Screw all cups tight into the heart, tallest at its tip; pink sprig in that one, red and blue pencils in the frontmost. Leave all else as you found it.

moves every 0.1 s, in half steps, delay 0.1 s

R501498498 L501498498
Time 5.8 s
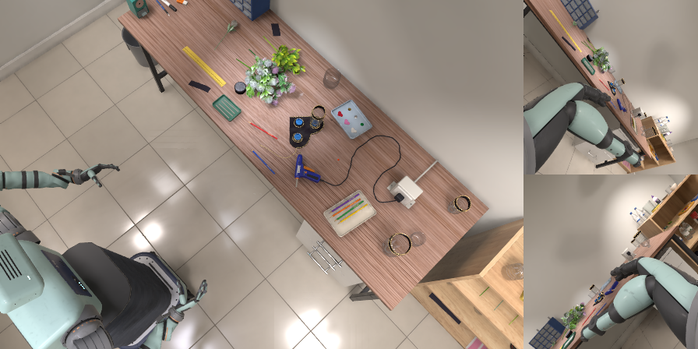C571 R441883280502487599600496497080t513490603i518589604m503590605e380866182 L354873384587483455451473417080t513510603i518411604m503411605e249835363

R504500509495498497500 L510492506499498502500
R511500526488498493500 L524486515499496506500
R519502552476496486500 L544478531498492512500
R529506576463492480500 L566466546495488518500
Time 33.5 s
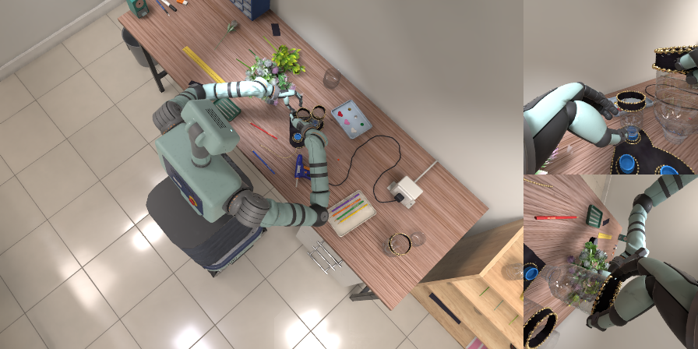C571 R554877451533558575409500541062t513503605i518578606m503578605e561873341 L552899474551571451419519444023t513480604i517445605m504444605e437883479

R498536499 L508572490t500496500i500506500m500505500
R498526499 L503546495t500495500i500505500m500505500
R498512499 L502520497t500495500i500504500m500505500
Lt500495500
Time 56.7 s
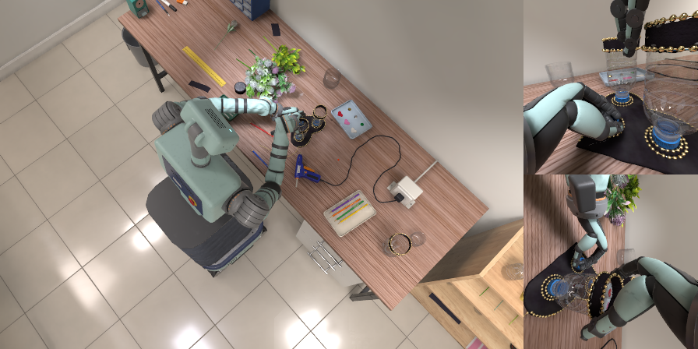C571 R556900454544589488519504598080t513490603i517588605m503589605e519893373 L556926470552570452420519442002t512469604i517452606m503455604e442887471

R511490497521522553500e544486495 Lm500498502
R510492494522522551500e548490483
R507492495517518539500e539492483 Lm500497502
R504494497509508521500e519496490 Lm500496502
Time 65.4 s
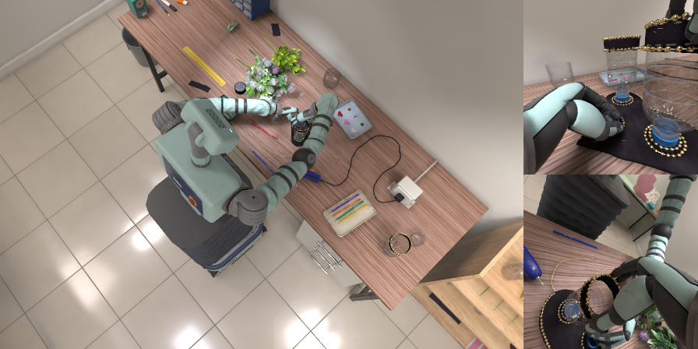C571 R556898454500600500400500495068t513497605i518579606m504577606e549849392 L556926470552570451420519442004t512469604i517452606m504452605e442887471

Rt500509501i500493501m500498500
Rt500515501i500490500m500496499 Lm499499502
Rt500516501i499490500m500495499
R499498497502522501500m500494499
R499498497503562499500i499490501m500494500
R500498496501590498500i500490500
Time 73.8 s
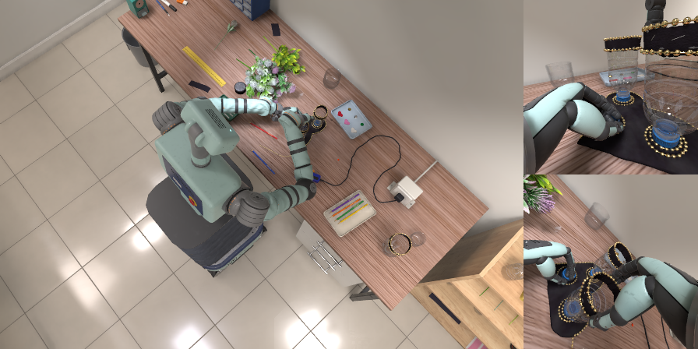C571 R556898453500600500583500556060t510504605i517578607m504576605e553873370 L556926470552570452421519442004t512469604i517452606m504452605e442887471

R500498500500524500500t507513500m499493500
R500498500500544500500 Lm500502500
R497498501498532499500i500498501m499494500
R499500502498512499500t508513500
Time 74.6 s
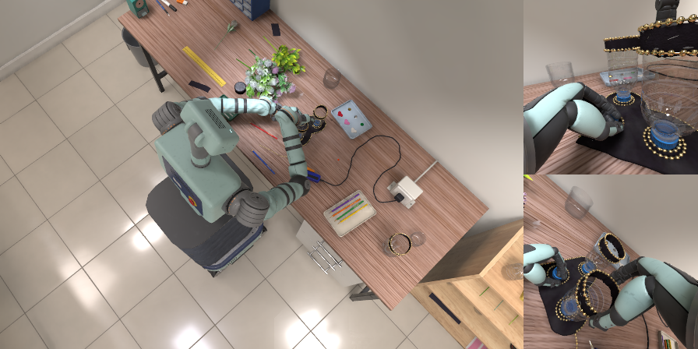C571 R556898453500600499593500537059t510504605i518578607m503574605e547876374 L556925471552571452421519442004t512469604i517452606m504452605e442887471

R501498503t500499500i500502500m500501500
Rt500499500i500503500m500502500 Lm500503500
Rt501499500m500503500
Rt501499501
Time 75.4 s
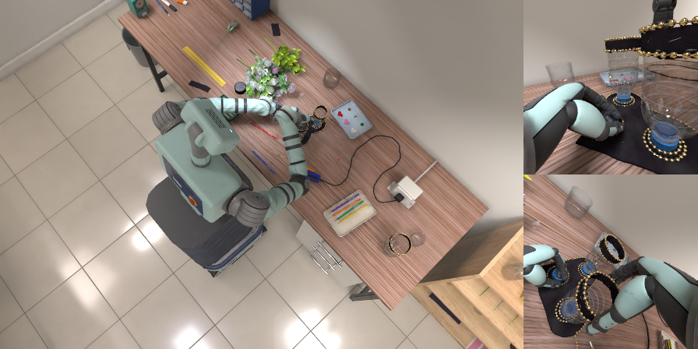C571 R556898454500600499593500536074t510495605i518581606m503582606e547876375 L556925471552570452421519442003t512469604i517452606m503453605e442887472

Rt501499500
hold
Ri500501500
Lm499501499
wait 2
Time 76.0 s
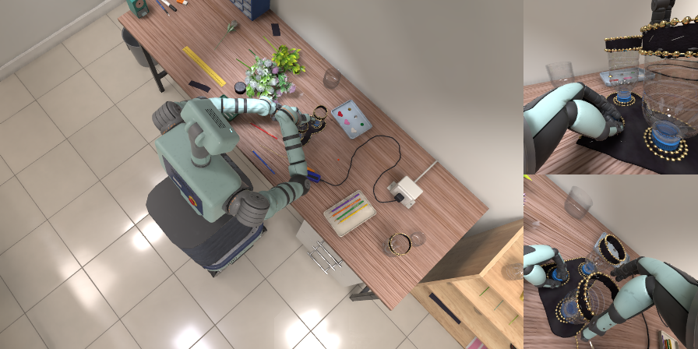C571 R556898454500600499593500536080t512490603i518588605m503589605e547876375 L556926471552570452421519442003t512469604i517452606m504453605e442887471

Lm499500500
hold
R499496497
R499490497 Lm500500501
R498484499
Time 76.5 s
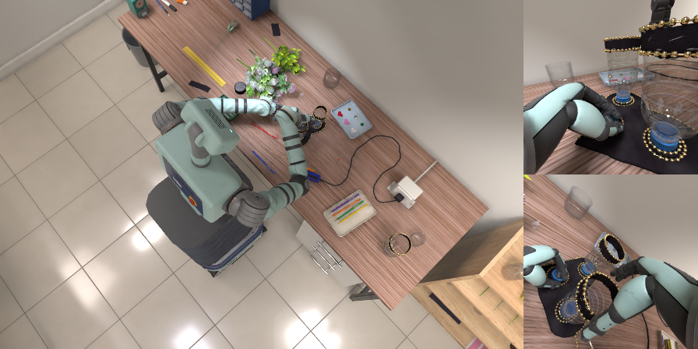C571 R556898453500600499593500536080t512490603i518588605m503589605e547876374 L556926470552570452420519442003t512469604i517452606m503453604e442888471

R498474499500492500500
R500464500500480500500
R503460502500460500500 Lm500499501
R509462505500446500500
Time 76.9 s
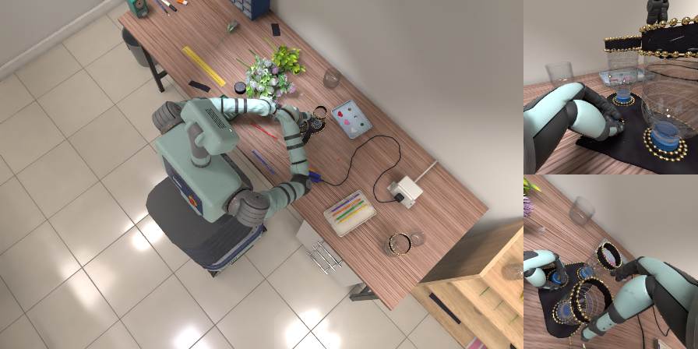C571 R556891454500600499586500551080t512490603i518588605m503589605e551873373 L556926470552570452420519442003t512469604i517452606m503453605e442888471

R527474517499440502500
R544488531501436503500
R554494539502436501500
R556496540502438501500
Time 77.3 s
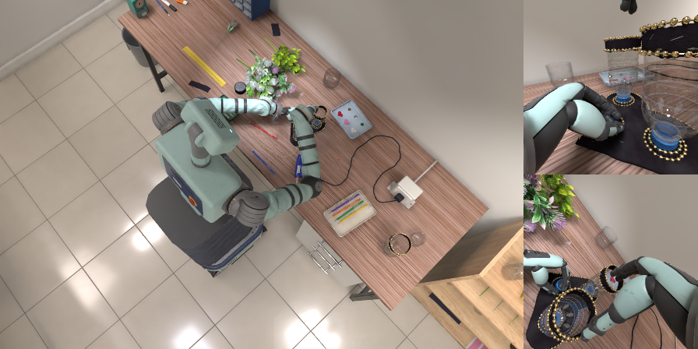C571 R564888460500600498553501585080t512490603i518588605m503589605e559864370 L556926470552570452420519442003t512469604i517452606m504453605e442888471

R553498541502438501500
R553498541502438501500
R549504536502438501500 Lm500498502
R539514528502436501500
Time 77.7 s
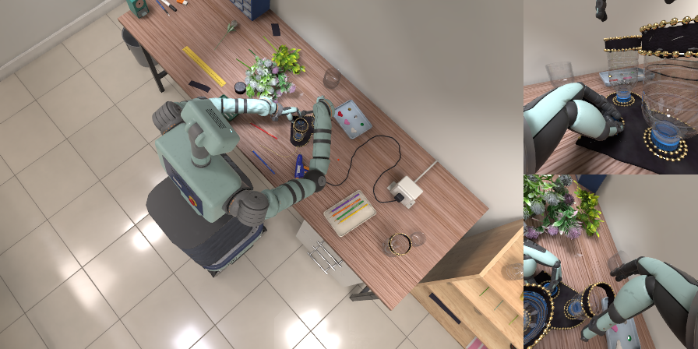C571 R576888469500600498508502600080t512490603i518588605m503589605e559857376 L556926470552570452420519442003t512469604i517452606m504453605e442888471

R524524515502438501500
R507530504503440499500 Lm500497502
R500532500501454498500
R498530499501472498500
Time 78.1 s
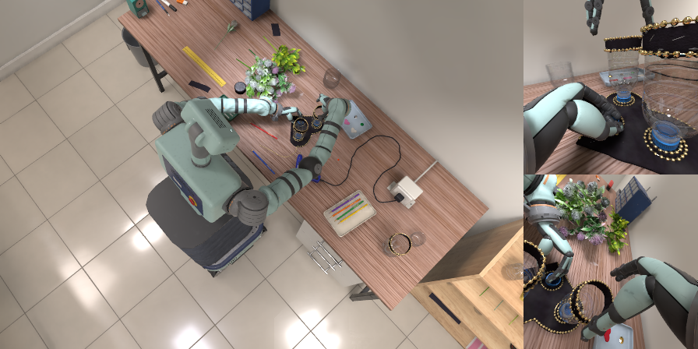C571 R579895472499600499466501594080t512490603i518588605m503589605e554850387 L556926470552570452420519442003t512469604i517452606m504454605e442888471

R497522496501488498500
R498512495
R497506496 Lm499497501
hold
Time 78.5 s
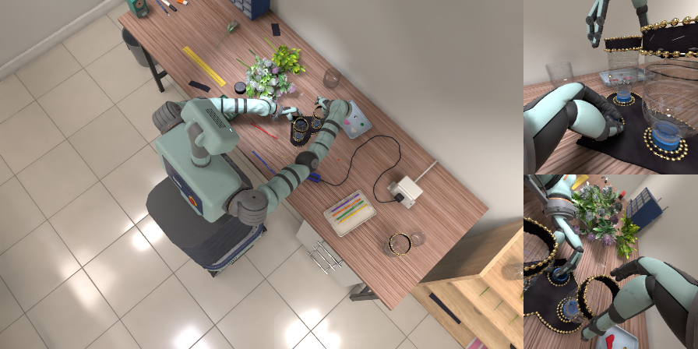C571 R579899471500600500461500592080t512490603i518588605m503589605e552850389 L556926470552570452420519442003t512469604i517452606m504453605e442888471

Lm499496501
hold
Lm499497502
hold
R497496496
R496494495 Lm499497502
hold
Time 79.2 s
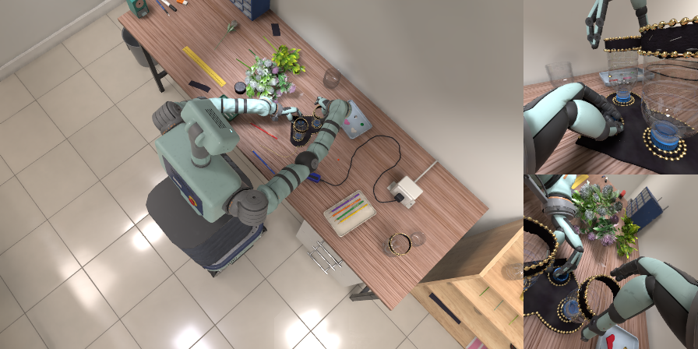C571 R579899471500600499461501592080t512490603i518588605m503589605e552850389 L556926470552570452420519442004t512469604i517452606m503453605e442888471

hold
hold
R497500494 Lm500497502
R496502491
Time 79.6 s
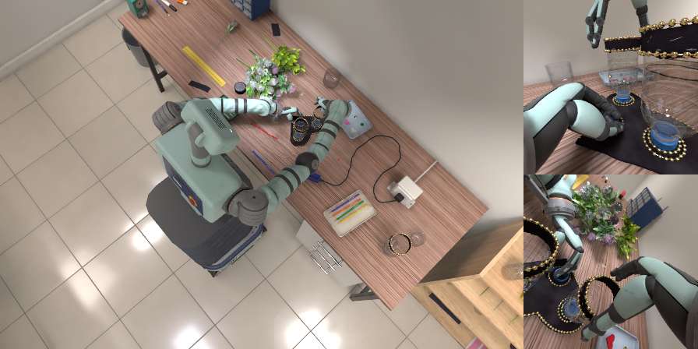C571 R578899471500600500461500592080t512490603i518588605m503589605e552850389 L556925470552570452420519442004t512469604i517452606m503452605e442888471

R496500491502498501500
hold
R499496497500500500500
hold
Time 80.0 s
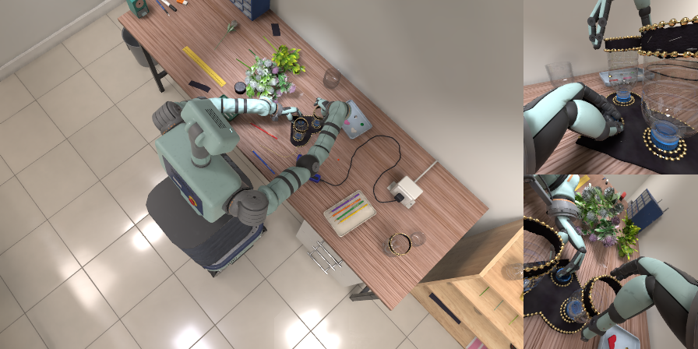C571 R578899470500600500461500592080t512490603i518588605m503589605e553852387 L556926470552570452420519442004t512469604i517452606m503452605e442888471

hold
Rt500502501i500497501m501497500
Rt500504501i500495501m501495500
Rt500505501m500495500
Rt500505501i500498500m500495500
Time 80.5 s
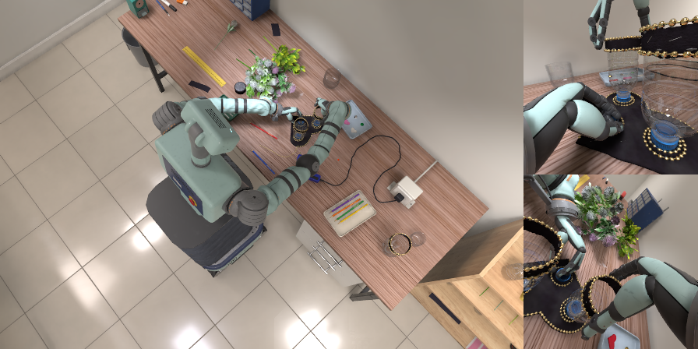C571 R578899470500600500461500592080t512492604i518583606m504586605e553852387 L556926470552570452420519442004t512469604i517452606m503452605e442888471

Ri500505498m500495500
Rt500503500m500495500
Rt500503500m500495500
Rm500495500
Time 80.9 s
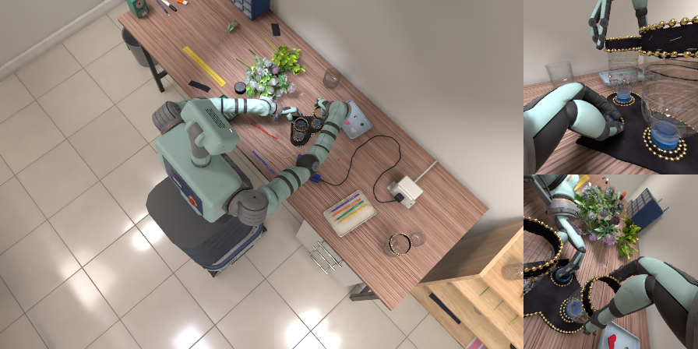C571 R578899470500600500461500592072t513497605i518583606m504580605e553852387 L556926470552570452420519442004t512469604i517452606m503452605e442888471

Rt500502499m500499500
Rt500503500m500501500
Rt500504500
Rt500505500
hold
Ri500499500m500497500
Rt500509501i500496501m500495500
Rt501514500i500493501m500493500 Lm500498502
R499498497500506500500t501515500
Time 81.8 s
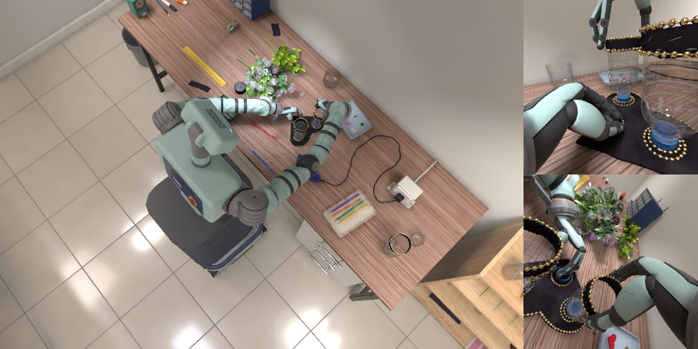C571 R578899470500600500461500592066t513502605i518582606m503580605e553852387 L556926470552570452420519442004t512469604i517452606m503452605e442888471

R499498497498540499500t501515500i500495501m500494500
R499498497500574500500t501515500
R497498496502588501500 Lm499498501
R497500496502590501500
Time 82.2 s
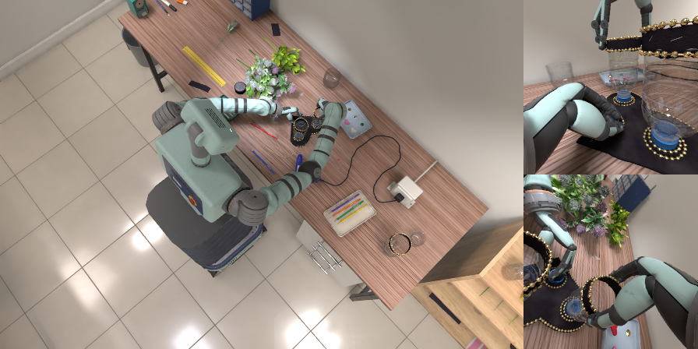C571 R578899470500600499489501599063t513503605i518580607m503578605e556858380 L556925470552570452420519442004t512469604i517452606m504452606e442888471

R498500499500592500500
R498498499500592500500
R498500499500592500500
R501500498500592500500
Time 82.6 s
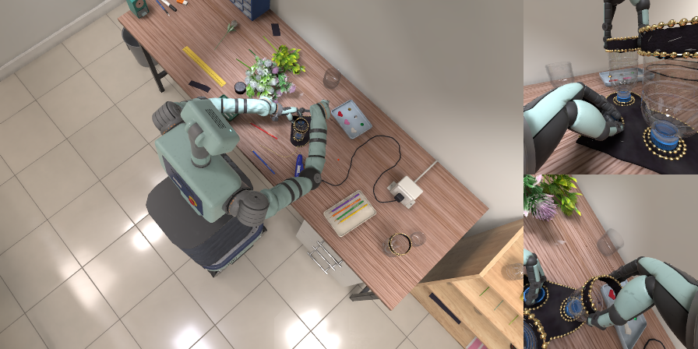C571 R578899470500600500555501584062t513504605i518580607m503578605e556862377 L556925470552570452420519442004t512469604i517452606m503452606e442888471

R501498498500592500500 Lm499499500
R499498497498592499500
R501500498498592499500t498514500
R500500500498586499500
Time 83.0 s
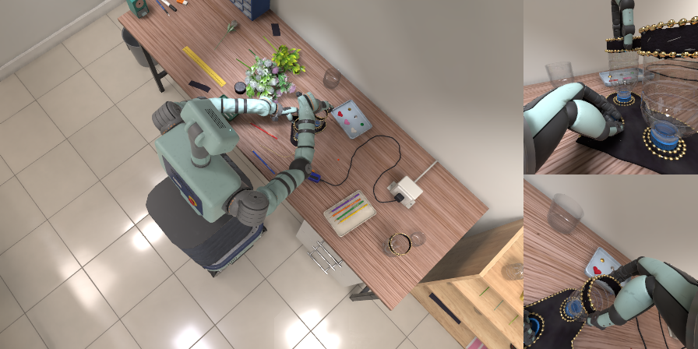C571 R578899470499600500596501529062t514504605i518580607m504578605e546862389 L556925470552570451420519442004t512469604i517452606m503451606e442888471

R497500496498554499500 Lm500501500
R498498495501518498500
hold
hold
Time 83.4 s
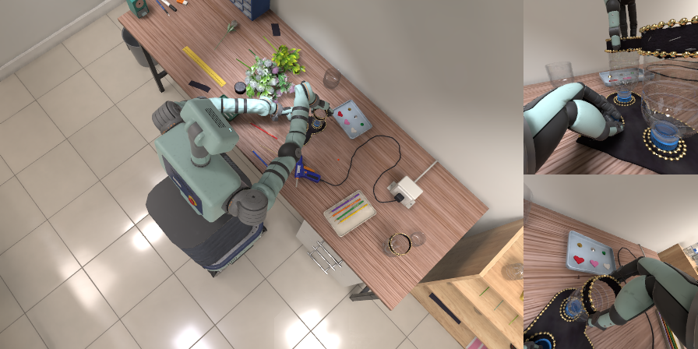C571 R578900471499600500599500488062t512504605i518579607m504578605e537854400 L556926470552570451420519442004t512469604i517452606m503451605e442888471

R500498496500500500500t500511500i499498500m500496500
Rt500504500i500499500m500499500 Lm500501500
Rt500499500i500501500m500501500 Lm500502500
Rt500499500i500501500m500502500
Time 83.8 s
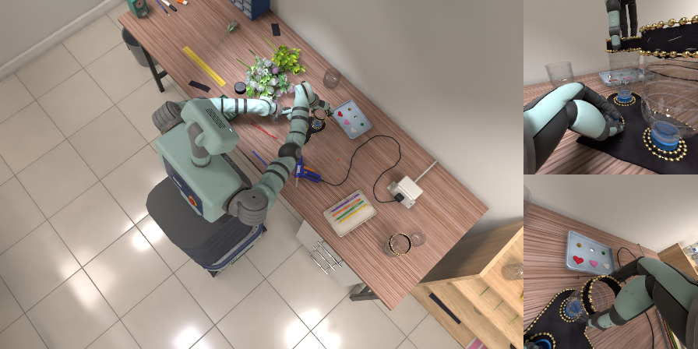C571 R578900470500600500599500487064t513502605i518579607m504578605e537854400 L556926470552570451420519442004t512469604i517452606m503452605e442888471

R497498496t500499500i500502499m500503500
Rt500499501m500503500
Rt500493500i500502500m500507500
Rt500490498i500506498m500508500
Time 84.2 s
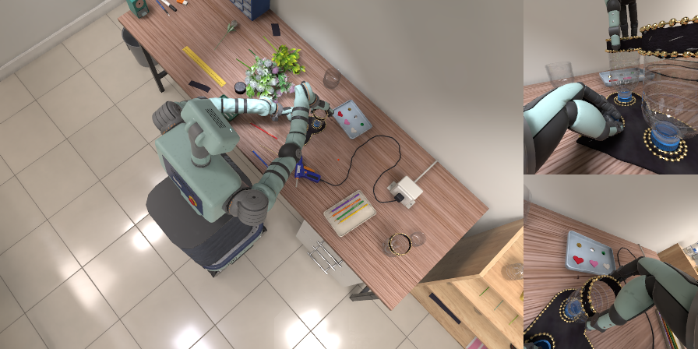C571 R578900470500600500599500488071t513498605i518580607m503582605e537854400 L556926470552570452420519442004t512469604i517452606m503452605e442888471

Rt500492498i500509497m500506500
Rt500496499
R499498497
hold
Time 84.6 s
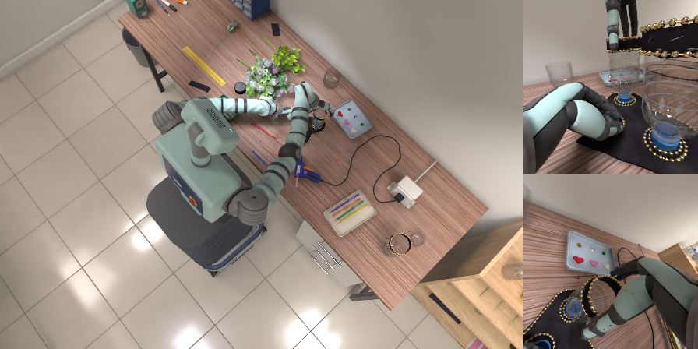C571 R578900470500600500599500488080t513491604i518589604m503588605e537854400 L556926470552570452420519442004t512469604i517452606m503452605e442888471

hold
Ri500499501
R499496497500494500500
R499496497500462500500
R500498496500426500500e556548433
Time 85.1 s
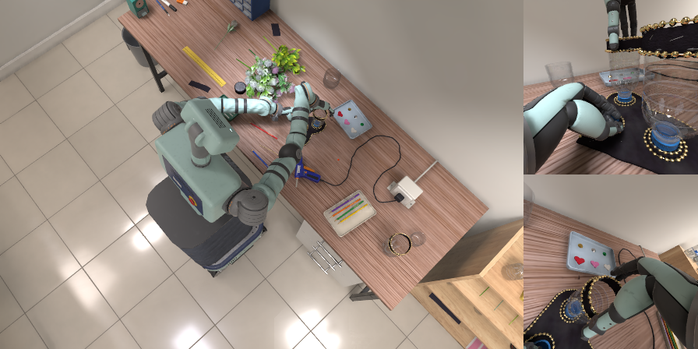C571 R578900471500600500600500493080t513491604i518589604m503588605e537854400 L556926470552570451420519442004t512469604i517452606m504452605e442888471

R499498493502410501500
R498498495502408501500
R499498497499408502500 Lm500501501
R498496499499408502500
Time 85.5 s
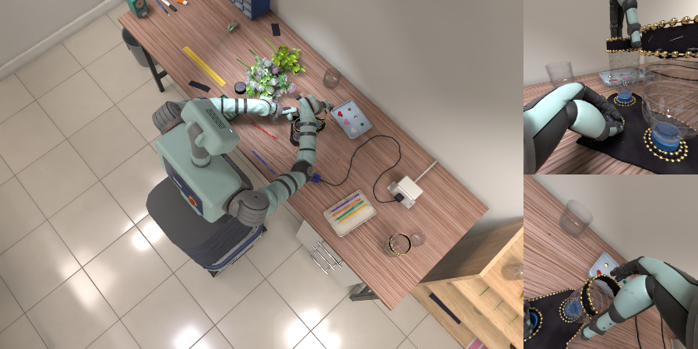C571 R578900470500600499583500556080t513491604i518588605m503588605e549863385 L556926470552570452421519442004t512469604i517452606m504453605e442887471

R498496499502408501500
R501496498503408502500
R504496497501408503500
R504496497501408503500 Lm499500500
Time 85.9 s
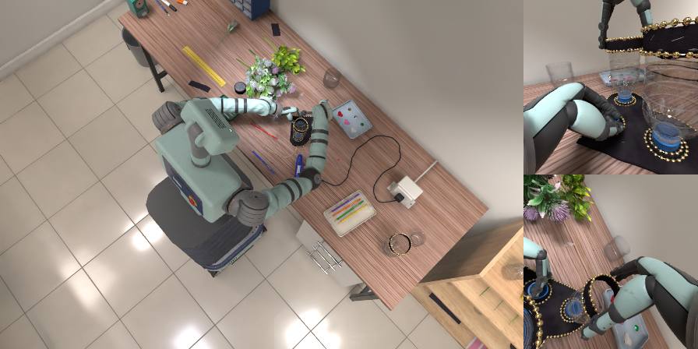C571 R578900470500600499527501596080t513491604i518588605m503588605e556862377 L556925470552570452421519442003t512469604i517452606m504453606e442887471

R500496500502408501500
R500496500502414501500
R497496498502446501500
R494496499
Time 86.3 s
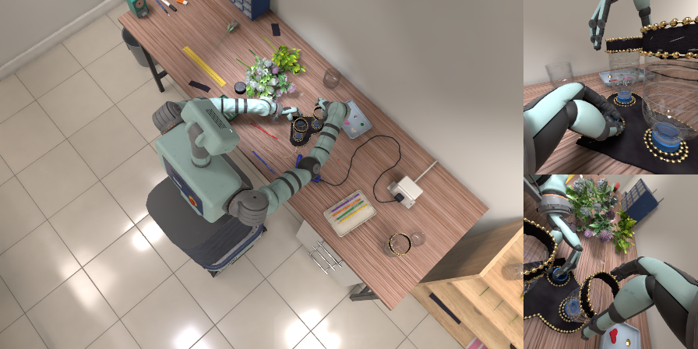C571 R578900470499600500462500592080t513491604i518588605m503588605e553852387 L556925470552570452420519442003t512469604i517452606m503454605e442887471

Lm500499500
hold
Rt500502501i499496501m500498500 Lm500499501
Rt500504501i499493501m500495500 Lm500499501
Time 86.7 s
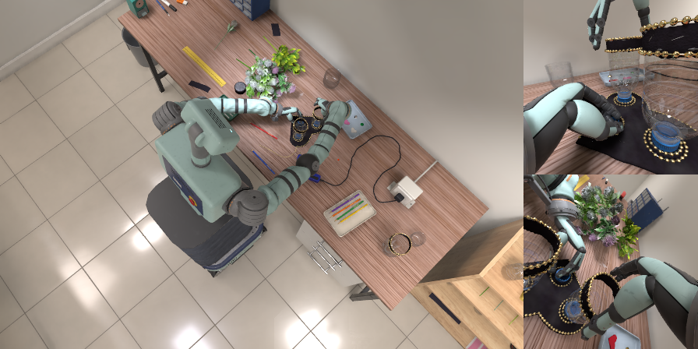C571 R578900470499600500461500592080t513491604i518587605m503588605e553851388 L556926470552570452420519442003t512469604i517452606m503453605e442887471

Rt500505501
Ri500496500m500495500
Rt500499500i500497500m500495500 Lm500498501
Rt500498500i500496500m500495500
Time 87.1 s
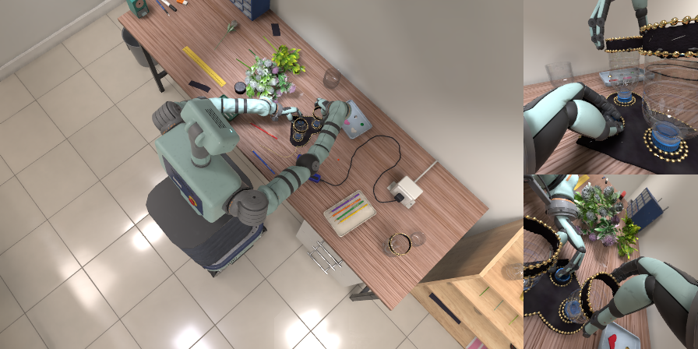C571 R578900470499600500461500592075t512494604i517581606m504583605e553851388 L556926470552570452420519442003t512469604i517452606m504453605e442887471

Ri500496500m500495500
Rm500495500 Lm499498502
Ri500502500m500495500
Rm500495500
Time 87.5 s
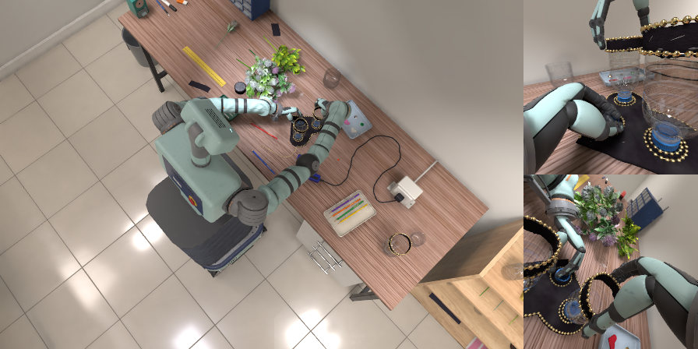C571 R578900471499600500461500592073t513492604i517579606m504576605e553851388 L556925470552570452420519442003t512469604i517452606m503453605e442887471

Rm500499500
Rt500507502i500496500m500499500
Rt500514503i500491501m500497500
Rt500518503i500489501m500495500
R499496497500506500500t500515502i500491500m500494499
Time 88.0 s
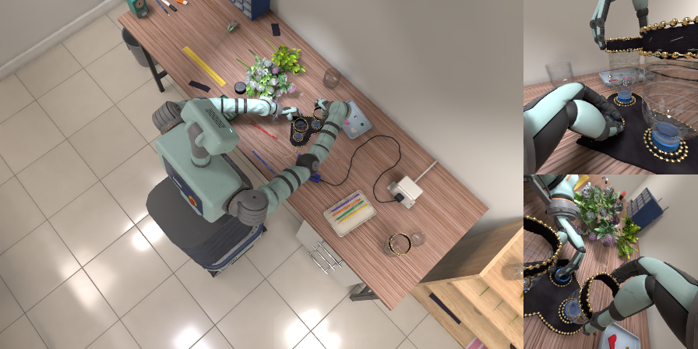C571 R578900470499600500461500592067t513496605i517577606m503575605e553851388 L556925470552570452420519442003t512469604i517452606m503453605e442887471

R499498497499538497500t500513502i500491500
R497498496499574497500m500494499 Lm500497501
R497498496501592498500i499491500
R497498498502596501500
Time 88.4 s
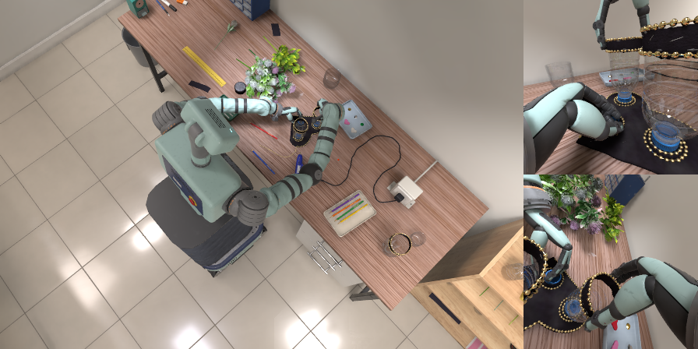C571 R578900470501600499498501600064t512499606i518577606m503575605e556857380 L556926470552570452420519442004t512469604i517452606m503453605e442887471

R497498498502596501500
R498500499500598500500
R498498499500598500500
R498498499501594498500t502510502 Lm499498502
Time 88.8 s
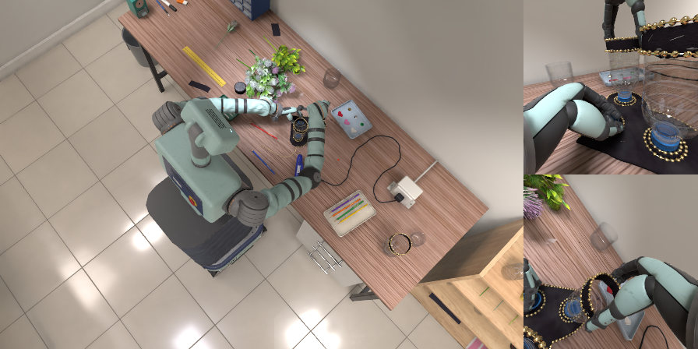C571 R578900470500600500572500569064t511499606i517576606m503575605e554862380 L556926470552570452420519442004t512469604i517452606m504452605e442887471

R498498499501562498500
R498498499498524499500t505511502
hold
Rt507511502 Lm500498502
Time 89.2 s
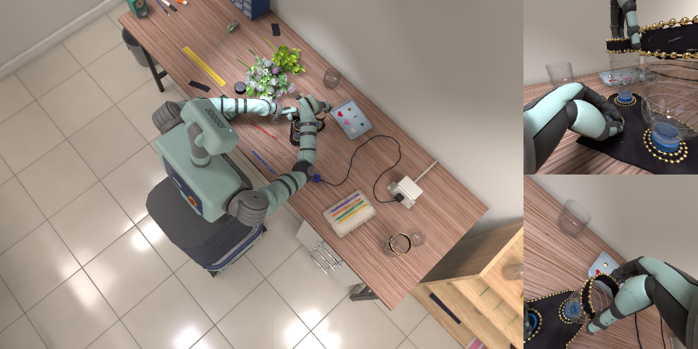C571 R578900470500600500588500547064t509498605i518576606m504575605e550862384 L556925470552570452420519442004t512469604i517452606m503452605e442887471

R498498499500504500500
R498498499500522500500
R498498499500540500500
R498498499500532500500t508510502
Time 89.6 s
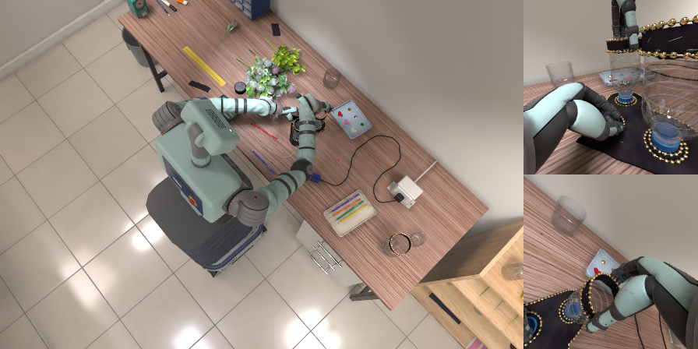C571 R578900470500600500593500538063t510499606i518575606m504574605e549862386 L556925471552571452421519442004t512469604i517452606m504453606e442887471

R498498499498516499500
R499498497498506499500
hold
Rt504508501i499494500m500496500 Lm499497501
